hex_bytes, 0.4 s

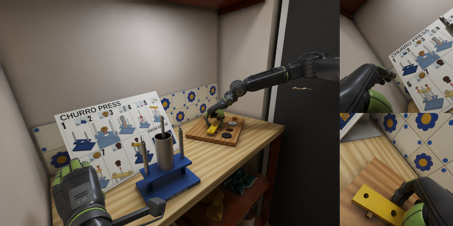R 209 354 783, -1 100 0, -86 -1 51, 45, tips 15 15 124, 23 75 125, 6 77 125, -10 40 66, -21 39 59. L -219 276 303, -45 64 63, 37 77 -52, 96, tips 15 12 123, 21 -106 124, 4 -106 125, -13 -107 122, -28 -104 102. Base. Camera 407, -3 32 95, 100 9 0

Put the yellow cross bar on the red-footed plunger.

8007FE818800800800A7180283D8008007C28007FF7C0800800800800800800800800800800800800800000800800800800800800800800800800800800800800800800800800
